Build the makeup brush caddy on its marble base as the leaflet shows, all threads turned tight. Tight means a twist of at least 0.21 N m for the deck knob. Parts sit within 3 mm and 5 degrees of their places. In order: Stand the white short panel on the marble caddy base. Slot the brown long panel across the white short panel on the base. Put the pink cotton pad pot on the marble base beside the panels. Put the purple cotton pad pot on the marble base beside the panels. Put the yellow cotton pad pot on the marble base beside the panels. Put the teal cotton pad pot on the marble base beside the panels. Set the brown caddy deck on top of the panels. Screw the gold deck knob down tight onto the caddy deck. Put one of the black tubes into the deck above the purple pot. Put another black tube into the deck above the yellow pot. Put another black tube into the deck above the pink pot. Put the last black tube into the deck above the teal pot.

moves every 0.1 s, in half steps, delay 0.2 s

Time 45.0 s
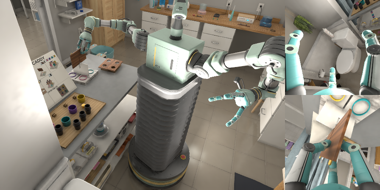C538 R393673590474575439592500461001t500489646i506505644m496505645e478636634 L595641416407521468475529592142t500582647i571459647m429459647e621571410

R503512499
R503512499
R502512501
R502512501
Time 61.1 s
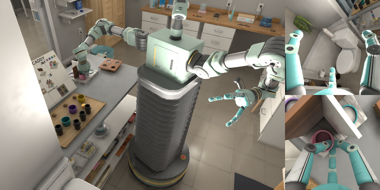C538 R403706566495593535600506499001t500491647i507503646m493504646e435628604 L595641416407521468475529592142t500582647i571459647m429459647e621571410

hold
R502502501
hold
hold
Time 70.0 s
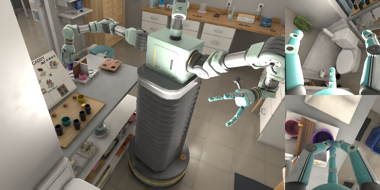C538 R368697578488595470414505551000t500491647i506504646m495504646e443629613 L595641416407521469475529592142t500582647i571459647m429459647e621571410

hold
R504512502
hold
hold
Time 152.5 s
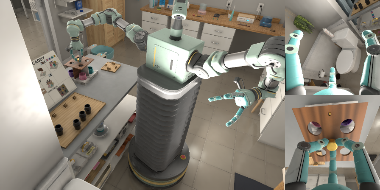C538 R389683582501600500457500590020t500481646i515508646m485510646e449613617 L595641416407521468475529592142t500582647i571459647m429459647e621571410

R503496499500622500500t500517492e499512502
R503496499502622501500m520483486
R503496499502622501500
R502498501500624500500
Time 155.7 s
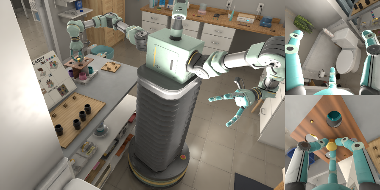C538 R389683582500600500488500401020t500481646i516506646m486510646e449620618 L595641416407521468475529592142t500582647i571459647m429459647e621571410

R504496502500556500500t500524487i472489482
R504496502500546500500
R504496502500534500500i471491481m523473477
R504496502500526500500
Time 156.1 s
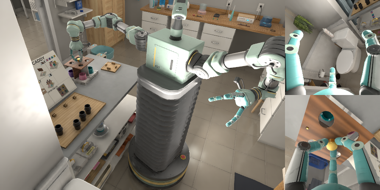C538 R389683582500600500459500409020t500481646i517505646m487511646e449621618 L595641416407521468475529592142t500582647i571459647m429459647e621571410

R504496500500522500500t500524486i470492482m523472477
R503496499500522500500
R503496499500522500500t500525486i469493482m522472477
R502496501500498500500
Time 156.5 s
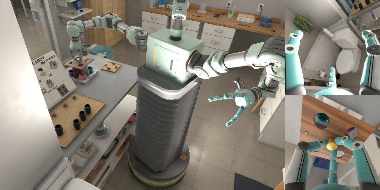C538 R389683582500600500448500415020t500481646i517505646m487511646e449621618 L595641416407521468475529592142t500582647i571459647m429459647e621571410

hold
Rt500524487i469494482m522471477
hold
hold
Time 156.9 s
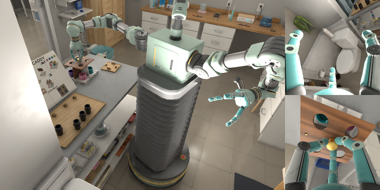C538 R389683582500600500448500414020t500481646i517505646m487510646e449621618 L595641416407521468475529592142t500582647i571459647m429459647e621571410

Rt500520490i474493486m520476482
R504494502t500508497i490498496m508491495
Rt500499500i501500500m500501500
R504492502t500498500i501501500m498501500
R503490499t500497500i502502500m497501500
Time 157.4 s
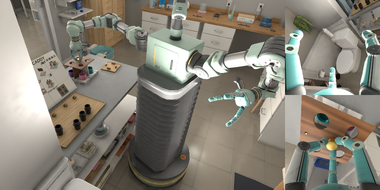C538 R389683582500600500449500414023t500480646i518506647m486511646e449621618 L595641416407521468475529592142t500582647i571459647m429459647e621571410

R503486499t500497499i502502499
R503470499t500499500m498500500
R502452501i502502500m497501500
R502442501t500500501i501503501m496501500
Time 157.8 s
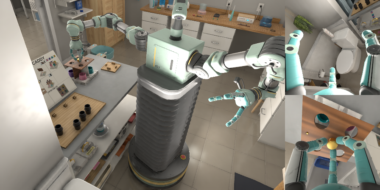C538 R389680582500600500449500414029t500477646i521508646m483512646e449621618 L595641416407521468475529592142t500582647i571459647m429459647e621571410

R504442502t500499501i501504501
R504458502
Rt500499500m499500500
Ri500501500
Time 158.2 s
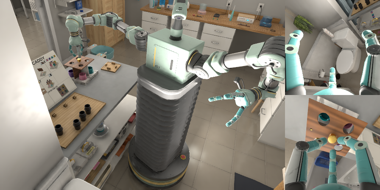C538 R389673582500600500449500414033t500476647i522511647m479513646e449619618 L595641416407521468475529592142t500582647i571459647m429459647e621571410

hold
hold
R506494479499496502500t500504500i496498500m503498500
R513492453498492504500t500505500i495498500m503497500
R521496419496482507500t500505500i495498500m504497500
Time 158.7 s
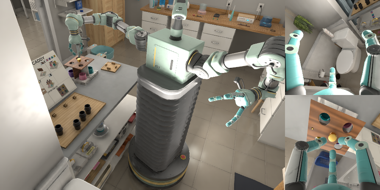C538 R389672582500600500449500414033t500475647i521512647m479513646e449619618 L595641416407521468475529592142t500582647i571459647m429459647e621571410

R529502391495474511500t500505500i495497500m504497500
R536510372495464515500t500505500i496497500m504498500
R539514363494458517500t500501500i499499500m501500500
R541518359490450520500t500506497i491495495m508495496
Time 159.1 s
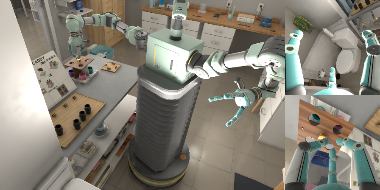C538 R392672566495600498460496408019t500483647i515509647m484509646e446620616 L595641416407521468475529592142t500582647i571459647m429459647e620571410

R539518358489446521500t500501500i499500500m502499500
R539520358488440523500t500505498i494496497m506497497
R539522358488436523500t500508497i490494495m509494495
R539524358487434525500t500498501i503501501m498501501
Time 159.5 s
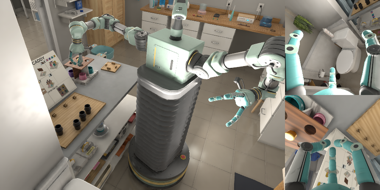C538 R397675546486599492484490402011t500486645i511506645m488507645e440623610 L595641416407521468475529592142t500582647i571459647m429459647e621571410

R539524358487432525500
R538524360486430527500
R538524360486430527500i503502502
R538524360486430527500e452526426
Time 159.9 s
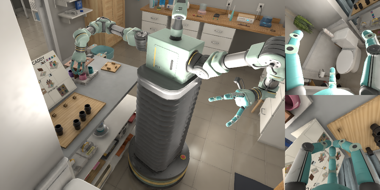C538 R403679523479595479522484404012t500486646i512506645m488507645e433626601 L595641416407521468475529592142t500582647i571459647m429459647e621571410

R538526360486430527500m500500501e454522423
R537526362488430528500e457526417
R537526362488432528500e459528409
R537528362489436526500e461534404
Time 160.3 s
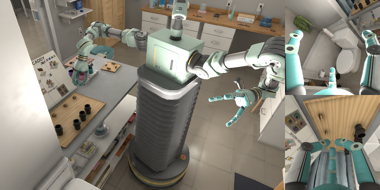C538 R408683499476590464559484421015t500485646i514507647m486508646e425630589 L595641416407521468475529592142t500582647i571459647m429459647e621571410

R535528361488438523500
R535530361489444521500
R535530361490448520500
R534532363491454518500
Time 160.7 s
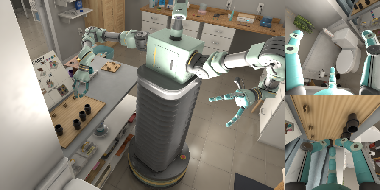C538 R414688476479584451585491448015t500484646i514507647m487508647e420635573 L595641416407521468475529592142t500582647i571459647m429459647e621571410

R533534369492460516500
R528534388494470512500
R523532415495478509500
R515520449
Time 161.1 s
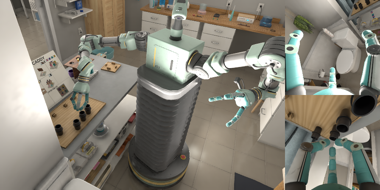C538 R419693454485580442596498472015t500484646i514507647m487508647e417642556 L595641416407521468475529592142t500582647i571459647m429459647e621571410

R507510477498494504500
hold
hold
hold
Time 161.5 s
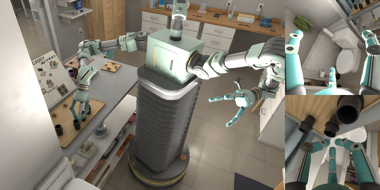C538 R421697445487579440598500479015t500484646i514507647m487508647e417645550 L596641416407521469475529592142t500582647i571459647m429459647e621571410

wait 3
R499496502
R498496504
hold
hold
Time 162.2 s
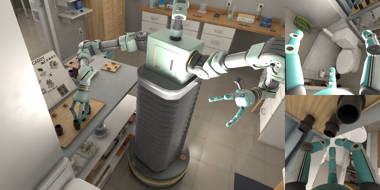C538 R421697445487579440598500479015t500484646i514507647m487508647e417645550 L596641416407521468475529592142t500582647i571459647m429459647e621571410

hold
hold
R503512504498500499500e501502498
R503526504
R503538504
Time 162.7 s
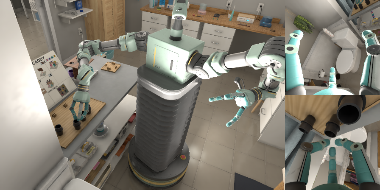C538 R421697445487579440598500479015t500484646i514507647m487508647e417645550 L596641416407521468475529592142t500582647i571459647m429459647e621571410

R503538504
R503528504
hold
R501504503
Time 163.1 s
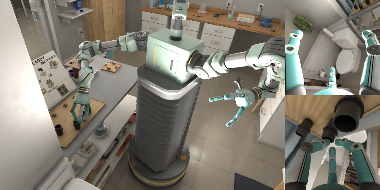C538 R421703445487579440598500479015t500484646i514507647m487508647e418647550 L596641416407521468475529592142t500582647i571459647m429459647e621571410

hold
hold
Rt500505500i495497500m505497500
hold
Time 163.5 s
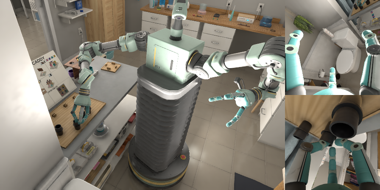C538 R421704445487579440598500479015t500484646i514507647m487508647e418648550 L596641416407521468475529592142t500582647i571459647m429459647e621571410

Rt500505500i495497500m505497500
Rt500505500i494497499m505497499
Rt500501500i494497499m505497499
Rt500502498i496498497m504498497
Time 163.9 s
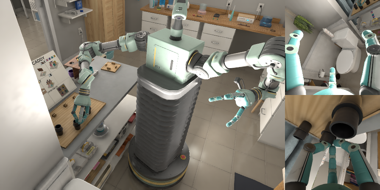C538 R421704445487579440598500479004t500490647i508505647m492505647e418648550 L596641416407521468475529592142t500582647i571459647m429459647e621571410

Rt500506496i493495495m508495495
Rt500509495i492494494m509494494
Rt500508496i491495494m509495494
R501494503
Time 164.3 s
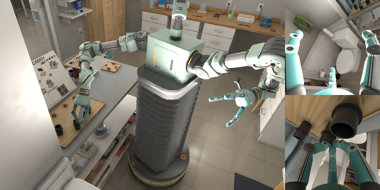C538 R421704445487579440598500479001t500490646i506504646m493504646e418648550 L596641416407521468475529592142t500582647i571459647m429459647e621571410

R501480503
R501456503500502500500
R497428514500504500500
R490402533500510500500
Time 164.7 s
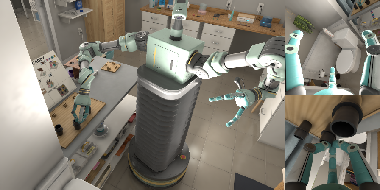C538 R421702446487579440598500479001t500490646i506504646m494504646e418647550 L596641416407521468475529592142t500582647i571459647m429459647e621571410

R482392558500514500500e492438550
R475396584501518498500
R470410604503522499500
R464426619503526499500
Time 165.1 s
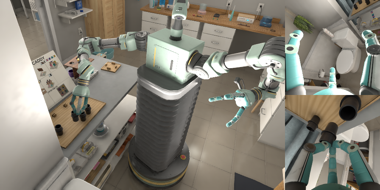C538 R418687453483579441596500472001t500490646i506504646m494504646e417638557 L596641416407521469475529592142t500582647i571459647m429459647e621571410

R461438626503528499500
R459448629504530497500
R458454631504532497500
R457460633504534497500
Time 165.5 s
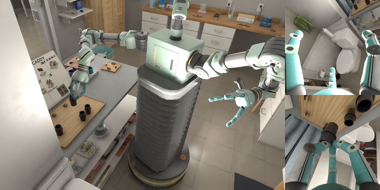C538 R412676472475580445591500458001t500490646i506504646m494504646e419631574 L596641416407521469475529592142t500582647i571459647m429459647e621571410

R459466634503536499500
R458470636503536499500
R458474636503538499500
R457478637504538497500
